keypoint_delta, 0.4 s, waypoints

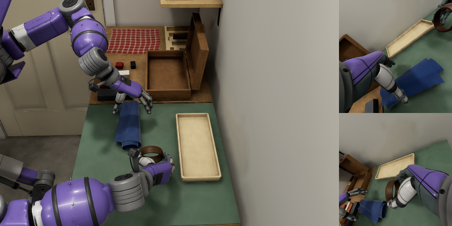R -41 696 607, -29 38 88, 92 36 15, 65, tips 15 10 124, 21 89 126, 4 91 125, -13 85 122. L -119 720 831, -1 100 4, -100 -1 -8, 96, tips 18 10 124, 21 -106 124, 4 -107 125, -13 -108 121. Base. Camera 1634, 1 66 75, 100 -2 0

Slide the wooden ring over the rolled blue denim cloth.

R500500500514506502487495497t500516499i499491500m500494500r500500500 L499503499508501501494501500t497494500i500512501m500510500r500510500 B500500500
